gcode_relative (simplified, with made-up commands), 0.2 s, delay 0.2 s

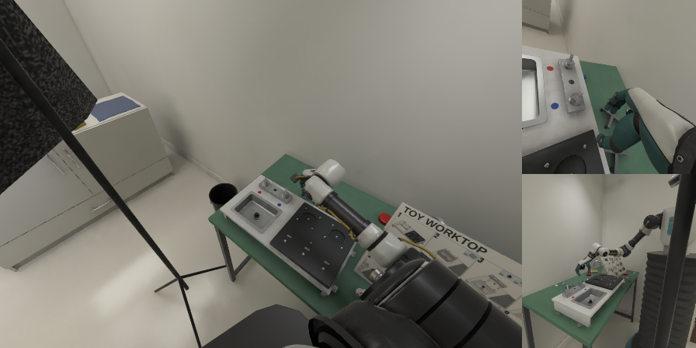R 440 -477 946, 0 0 -100, 91 -41 0, 49, tips 15 15 124, 24 78 125, 6 79 125, -10 40 66, -22 39 59. Base. Head -30 44. Camera 61 -47 1568, 62 -36 -70, -50 -87 0

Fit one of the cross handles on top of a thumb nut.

G91 G1 X-30.1 Y-30.9 Z-12.0 A-0.4 B0.1 C-6.9 S49.0
